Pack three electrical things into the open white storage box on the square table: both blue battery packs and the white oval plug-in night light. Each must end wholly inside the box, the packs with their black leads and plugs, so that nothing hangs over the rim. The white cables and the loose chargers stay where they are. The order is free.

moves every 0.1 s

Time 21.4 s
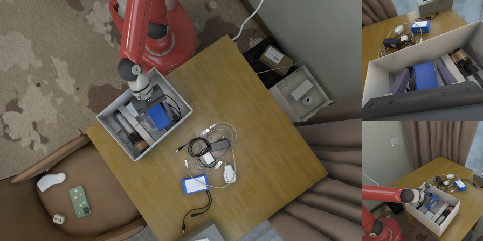C586 R481741266541562433415500448069e470701391

R519452488488501492500
R525454481485500490497
R530462474484499489500
R532470467484498489496
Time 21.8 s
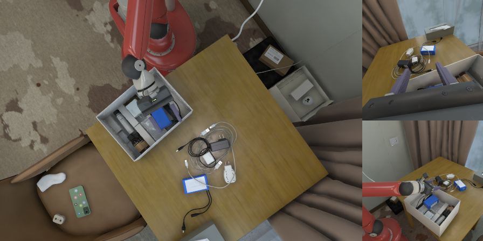C586 R491723258548542423415501448066e470701390

R533477462484498489500
R533484457485498489500
R533491455487499490500
R533497455489502492496
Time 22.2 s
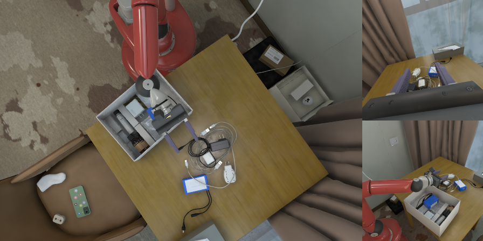C586 R505715241555518418417503445062e469700376

R532503455491506495500
R531508456494509498500
R528515459499511500500
R526519464502513501500
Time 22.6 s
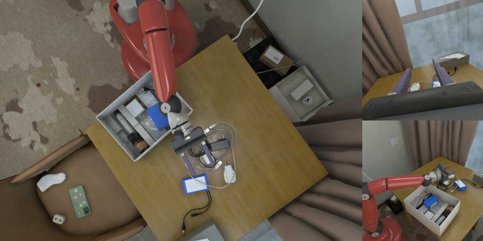C586 R518718223546509412411502454058e473702360

R525522471506514503500
R527526480511513506500
R525526494515511506500
R521524506516509506500
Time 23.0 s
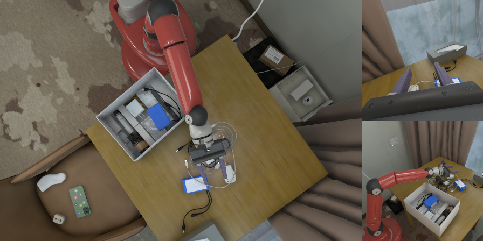C586 R529729214528524407404501471058e483706351

R516520515517506506500
R514519521518504505500
R512518522518503504500
R512516521516503504500
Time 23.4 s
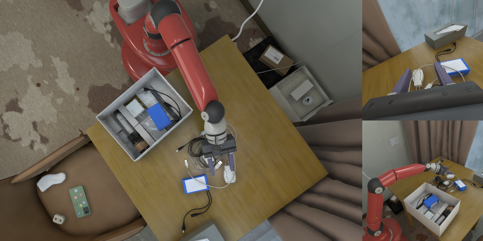C586 R535737222519548415402501478058e485706350

R509513517513502504500
R506509513510501502500e500502493
R503505508506501501500
hold
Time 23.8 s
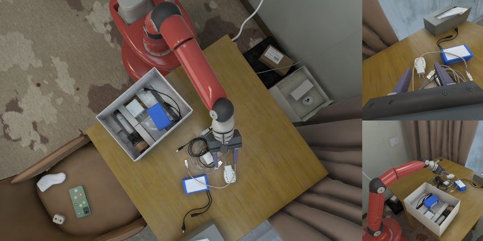C586 R538741227515561422402500481058e485707348

hold
hold
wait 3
R498498500
hold
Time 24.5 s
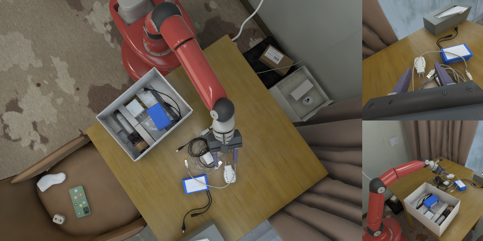C586 R538741227515561423402500481058e485707348

hold
hold
R499510500502500500500
R499522499503500500500
R499530497504500501500e498504489
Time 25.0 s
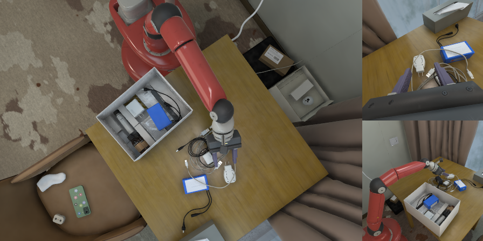C586 R539746227515563424402500481058e485707347

R499530497504500501500
R501525496503500501500
R506519495502500500500
R509511491
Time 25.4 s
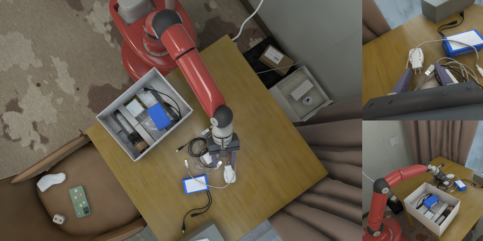C586 R540756225514567427402500481058e486709342

R510504488e504510482
R509501485
R506500482
R507501483
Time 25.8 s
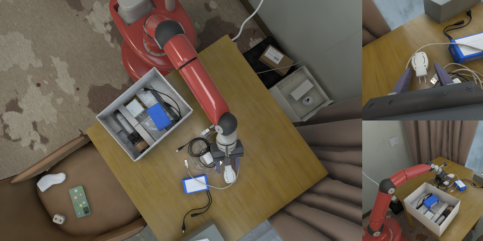C586 R543758219514567427402500481058e488714335

R506503485
R504505487e502510483
R502505490e499509485
R500503494e499506491
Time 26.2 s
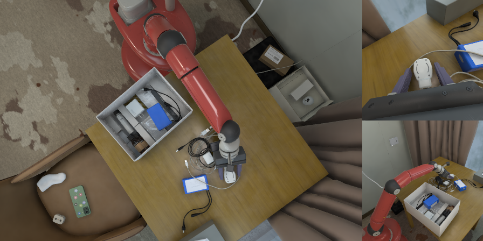C586 R546760213514567427402500481058e489718329

Re501503496
hold
R499499500500500500460
R499499500500500500460
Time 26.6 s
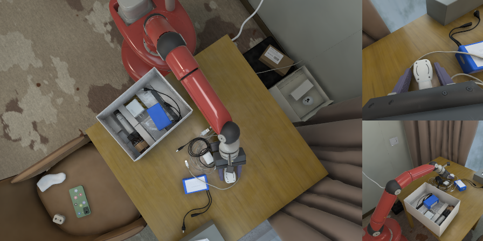C586 R546760212514567427402500481052e489718328

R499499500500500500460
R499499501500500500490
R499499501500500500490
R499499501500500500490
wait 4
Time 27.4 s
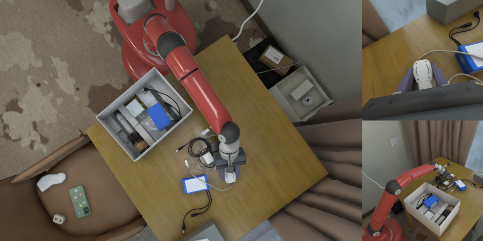C586 R546760212514567427402500481044e489718328

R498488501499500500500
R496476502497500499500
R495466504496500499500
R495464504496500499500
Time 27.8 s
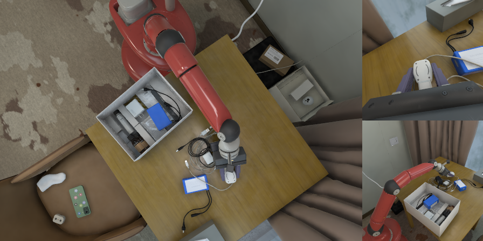C586 R545753213515565425402500481045e488716330

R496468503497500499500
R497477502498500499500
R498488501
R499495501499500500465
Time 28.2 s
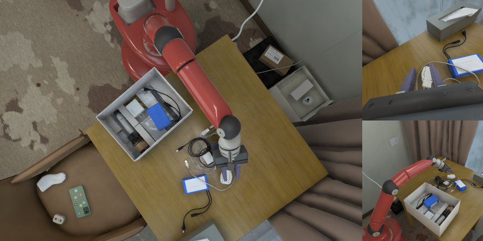C586 R544743214515562423402500481034e487715332

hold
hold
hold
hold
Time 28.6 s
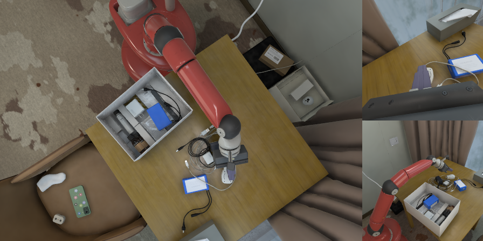C586 R544743214515562423402500481000e487715332

R499499503500502500512
R499500505500505500533
R499500508500508500500
R498501509500509500537
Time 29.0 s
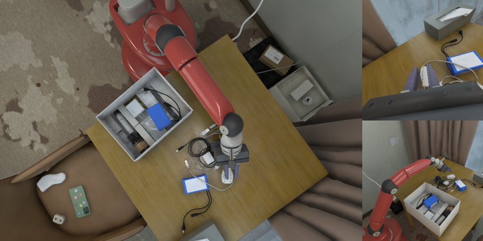C586 R544743216510562422401500487029e488715333

R499501510500509500500
R499501509500509500517
R499500507500507500500
R498500505499505500500
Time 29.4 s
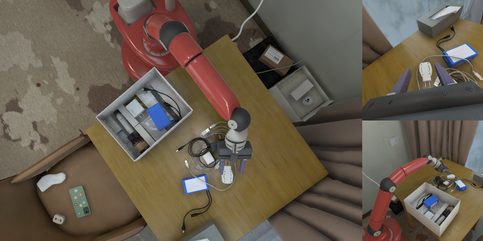C586 R544743219501562421400500499060e492714336

hold
R499499501500501500500
hold
hold
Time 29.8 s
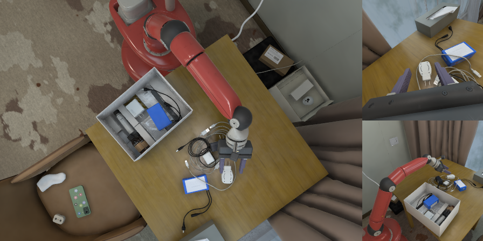C586 R543743220499561421400500502060e492714336

hold
hold
R499505502503500500477
R499511504506500500500
R499515504508500500500
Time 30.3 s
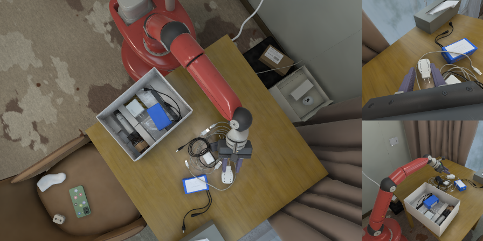C586 R544747221499566425400500502037e492714335

R498516505509500499500
R498518504508500500500
R499518504507500500500
R500518502
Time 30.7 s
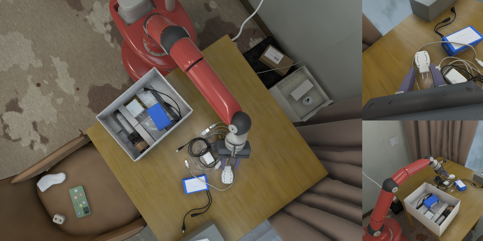C586 R543754222499573432400500502037e492716333

R498515500502500500500
R498513499
R499511499
R499507499
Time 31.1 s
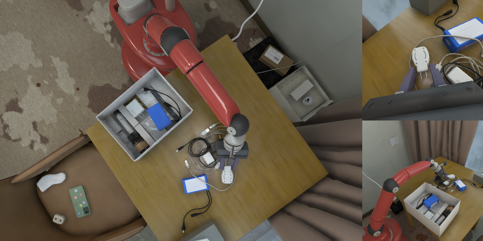C586 R543760222499574433400500501037e492716332

R499501500
hold
R499500500500500499463
hold
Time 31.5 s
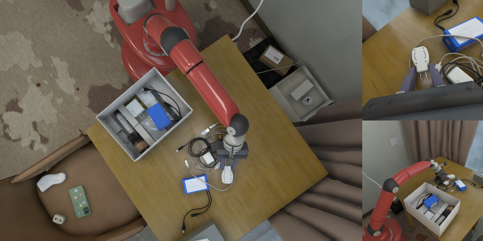C586 R543760222499574433400500502028e492716332

hold
hold
hold
hold
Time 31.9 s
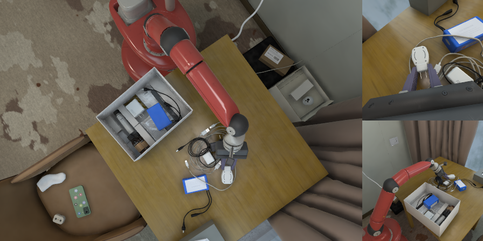C586 R543760222499574433400500502026e492716332

R499488501498500500500
R498476501495500500500
R496464502493500500500
R495463502492500500500
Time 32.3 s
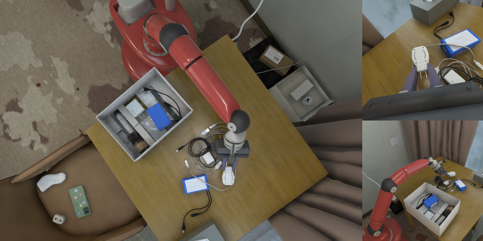C586 R542750222499569428400500502026e491715334

R496468502493500500500
R497477502495500500500
R498487501497500500500
hold
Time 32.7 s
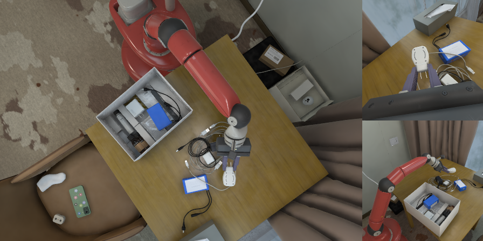C586 R541742223499564423400500502026e490713337

hold
hold
hold
R492490506499504500500
R483481511498507500500
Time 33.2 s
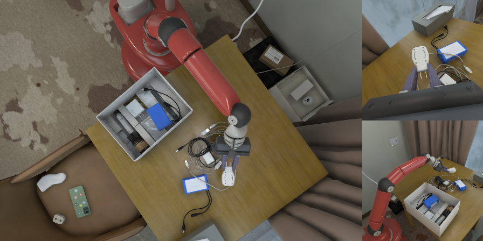C586 R540739224496564423400500505026e490712338

R473472519497511500500
R466468523497514500500
R462467527498517500500
R459471529499518500500
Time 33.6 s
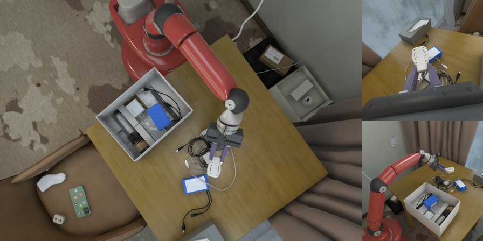C586 R526727234480561423403501525026e487708347

R456477531500518501500
R454481533501519500500
R453486535503519499500
R452490536504519499500
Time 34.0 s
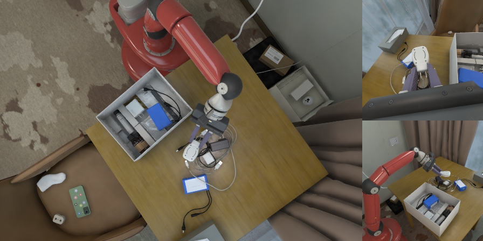C586 R507720248462562432413501550026e482704357

R452495536504519498500
R452498536504519497500
R453502536505519496500
R455504536505518496500
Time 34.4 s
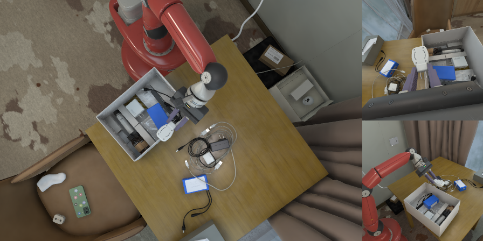C586 R488719263448568448429501571026e477702366

R457507536505518495500
R458511536505517494500
R462516534506516493500
R466522532506515492500
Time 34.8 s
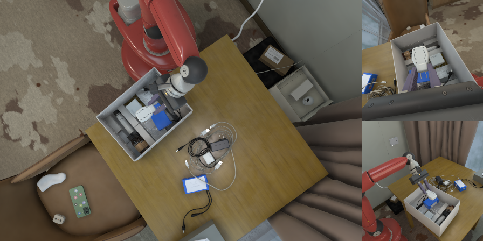C586 R472725277444576466448501586026e472700374

R472529528506514491500
R477534524505511491500
R483534517504508492500
R488530511503505494500
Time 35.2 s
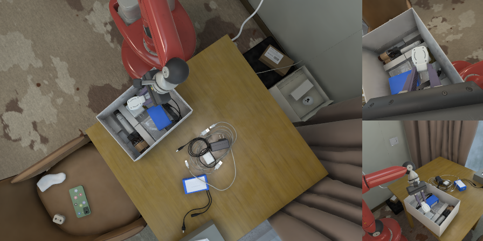C586 R463739286450584479461500592026e468700381

R493525505
R495520501500501499500
R497517500
R497515499
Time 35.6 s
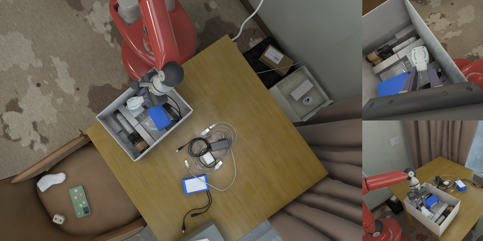C586 R461747287451585480463500593026e468700382

R498509499
hold
hold
R499502500501500499510
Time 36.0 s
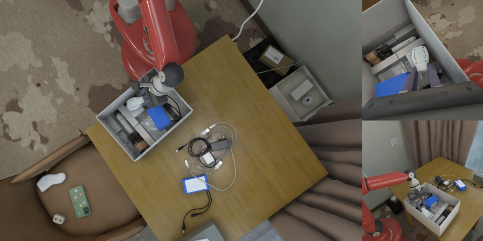C586 R461748287450584480463500593026e468700383

hold
hold
hold
R500499500
hold
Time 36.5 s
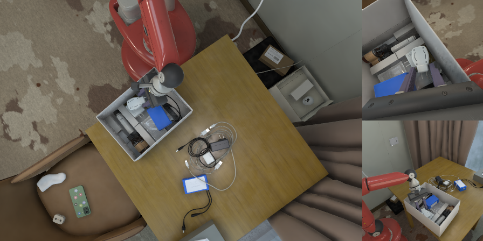C586 R461749286451585480463500593036e468700382

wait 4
R500500501
hold
hold
hold
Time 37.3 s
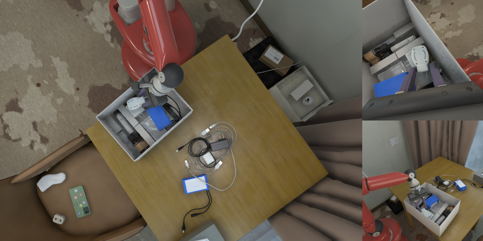C586 R461749287451585480463500593036e468700382

R501488500
R503474500500499500500
R506462494499495501500
R509456486498491503503
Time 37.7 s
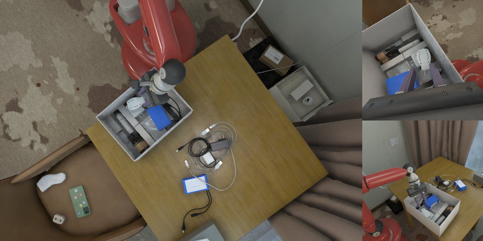C586 R463737285451584477458500591036e468700382

R512456476498487505500
R515460468498483506510
R518470462497481506500
R521480459496481506514
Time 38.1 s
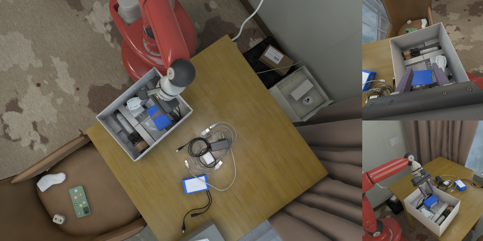C586 R470723271452579463438499578056e471700374

R524488457496482506500
R525492456495481505515
R526496455495481504500
R526498456495481504514
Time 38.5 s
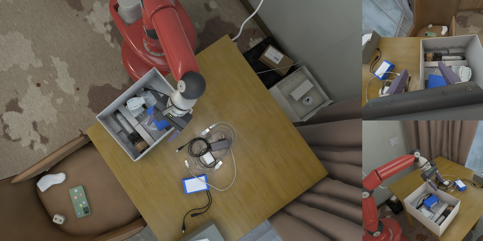C586 R481720253459573446420498559084e475702364

R528501455495481504500
R527502456494481504511
R527505456494481503500
R527507457494481503506
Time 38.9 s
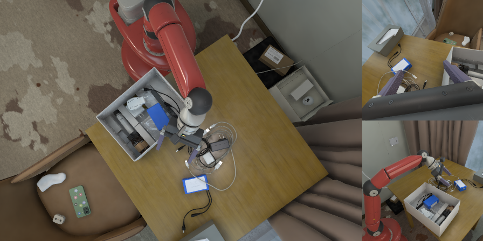C586 R493722234471567432407497536108e479704354

R526511458494481502500
R527514460494481502500
R525519461494481502500
R525523463494481501500
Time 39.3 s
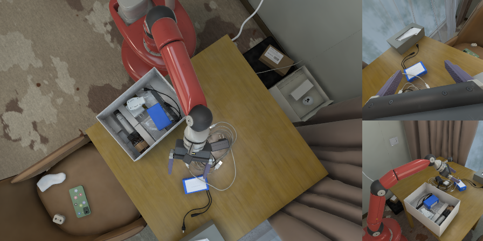C586 R504728217489561421401495510108e481707345

R522525466494482500500
R520523471495484500500e491509478
R515518478496488500500e488509479
R510512485497491500500e489507484
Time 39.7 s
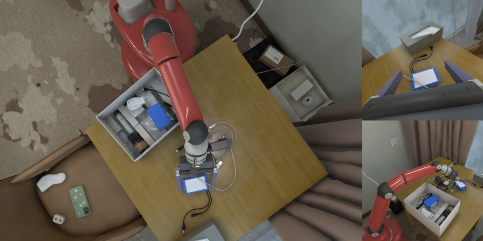C586 R512737206505556417401494490108e478711336

R505505493
R501501498
hold
hold
R500509496
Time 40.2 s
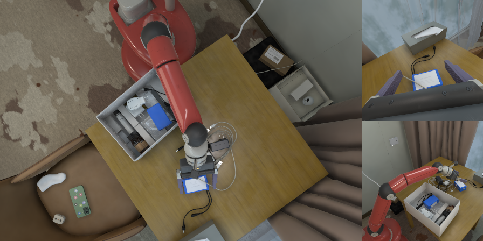C586 R513738204507555417401494487108e477712334

R501518491e498507488
R501525488
R500524488
R499522493
